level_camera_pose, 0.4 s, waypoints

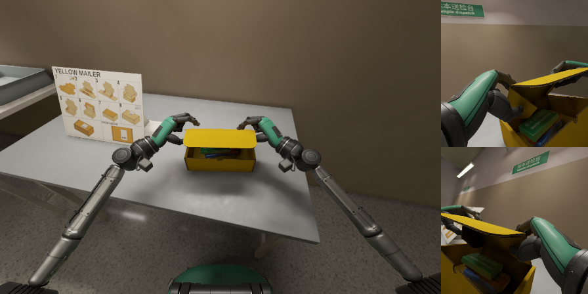R 77 343 398, -74 50 45, -17 -79 59, 3, tips 12 38 123, 23 58 125, 2 55 124, -10 43 56, -22 42 51. L -94 341 397, 76 48 43, -18 80 -58, 38, tips 14 -19 123, 24 -73 125, 5 -72 125, -10 -41 61, -22 -41 53. Base. Head 0 38. Camera 1268, 0 73 68, 100 0 0
R519586349426550545483421559003t500500500i500500500m500500500r500500500l500500500 L476585349576548543482580442038t500500500i500500500m500500500r500500500l500500500 B500500500 E500500

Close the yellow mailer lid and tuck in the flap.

R519586350426550545482421559000t500528487i498485493m503486492l501500500 L467579345573556540476575438077t502519501i500480500m501479500r500500504l501502505
